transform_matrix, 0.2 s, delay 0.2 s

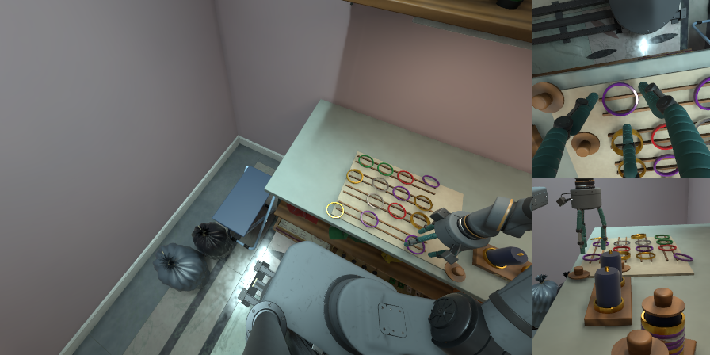R 390 -205 56, 0 0 -100, -55 84 0, 76. Base. Camera -2 201 789, 43 24 -87, 49 -87 0
matrix: -0.836 -0.549 0.003 0.390 -0.549 0.836 -0.002 -0.205 -0.002 -0.004 -1.000 0.056; gripper: 0.076
base: 0.000 0.000 0.000

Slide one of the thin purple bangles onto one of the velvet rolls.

matrix: -0.836 -0.549 -0.008 0.393 -0.549 0.836 0.000 -0.207 0.006 0.004 -1.000 0.031
